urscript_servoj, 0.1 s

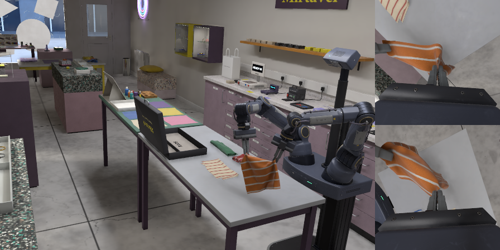R joints -5 56 44 47 -38 90 -37, 593 -9 1082, -1 27 -96, 95 -29 -10, 2. L joints 12 24 37 90 -32 63 -108, 512 132 1083, 24 -18 -95, -62 73 -29, 4. Torso joints 517. Base. Camera 1660 1432 1774, -42 -85 -30, -90 43 4
servoj([-0.0808, 0.9754, 0.7670, 0.8264, -0.6694, 1.5673, -0.6373]) # right
rq_move(250) # right
servoj([0.2134, 0.4202, 0.6463, 1.5787, -0.5500, 1.1043, -1.8838]) # left
rq_move(247) # left
set_torso([0.517])
set_base([0.000, 0.000, 0.0000])

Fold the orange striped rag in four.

servoj([-0.0058, 0.9319, 0.7691, 1.0012, -0.6537, 1.4752, -0.6044]) # right
rq_move(248) # right
servoj([0.2205, 0.4071, 0.6397, 1.6906, -0.5579, 1.0116, -1.8391]) # left
rq_move(246) # left
set_base([0.000, 0.000, 0.0001])
